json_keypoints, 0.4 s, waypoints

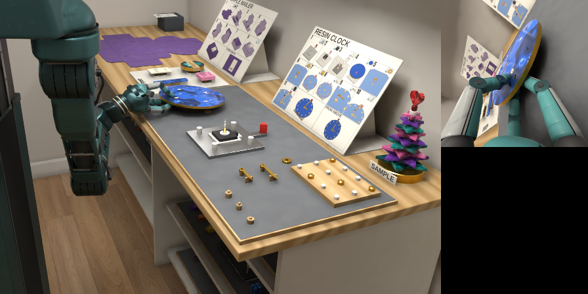R 266 506 889, 84 51 -20, -17 -10 -98, 1, tips 0 -15 151, 5 3 152, -5 3 151. Base. Camera 320 -984 1467, 7 89 -45, 100 -6 4
{"arm": {"points": [165.1, 445.2, 912.9, 267.7, 506.9, 899.3, 264.0, 504.8, 878.3], "thumb": [0.0, -15.3, 151.3], "index": [4.9, 2.9, 151.7], "middle": [-5.2, 3.0, 151.3]}, "base": [0.0, 0.0, 0.000]}

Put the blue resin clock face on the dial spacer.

{"arm": {"points": [163.4, 441.5, 926.8, 266.3, 503.6, 955.1, 266.0, 503.4, 896.9], "thumb": [0.0, 14.3, 132.2], "index": [-30.0, -17.5, 114.9], "middle": [28.6, -16.9, 117.6]}}
